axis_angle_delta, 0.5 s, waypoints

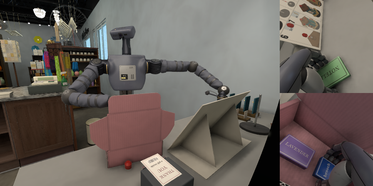R 588 -59 881, 0 0 -100, 99 15 0, 55, tips 15 10 124, 21 80 125, 4 80 125, -12 80 121, -28 76 110. L 372 589 875, 0 0 -100, -72 70 0, 68, tips 15 -4 125, 21 -87 125, 4 -87 125, -13 -86 121, -28 -85 109. Base. Camera 1146 -72 1262, -96 15 -21, 16 99 0

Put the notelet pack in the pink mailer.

right position: 0.0 0.0 0.0; gripper: 6.8; thumb: 0.0 -0.4 0.0; index: 0.0 0.7 0.0; middle: 0.0 0.8 0.0; ring: 0.0 0.8 0.0; little: 0.0 1.4 -0.1
left position: 0.0 0.0 0.0; rotation: 0.55 0.82 0.14 0.1; gripper: 5.4; thumb: 0.0 -0.5 0.0; index: 0.0 1.0 0.0; middle: 0.0 0.9 0.0; ring: 0.0 1.0 0.0; little: 0.0 1.0 0.0
base: 0.0 0.0 0.0
